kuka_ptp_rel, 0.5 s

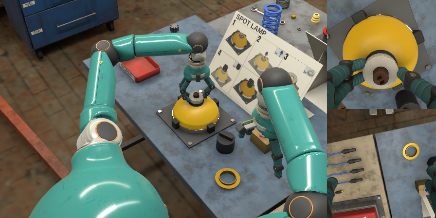R joints 152 49 -87 89 128 -97 -17, 439 -21 320, 0 0 -100, 0 100 0, 126, tips 0 -75 146, 12 74 147, -12 74 147. L joints 89 95 -56 96 -80 92 4, 498 425 117, 1 -1 -100, 93 -38 1, 43, tips 0 30 145, 12 -29 146, -12 -30 146. Torso joints 387. Base. Camera -66 -562 1193, 28 65 -71, 90 -43 -3

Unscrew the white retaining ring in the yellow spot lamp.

R: PTP_REL {A1 -0.01, A2 -0.04, A3 -0.01, A4 -0.06, A5 -0.01, A6 -0.01, A7 -0.02}
L: PTP_REL {A1 -0.22, A2 0.24, A3 0.15, A4 0.04, A5 -0.04, A6 -0.17, A7 58.77}
L: GRIP(27.9)
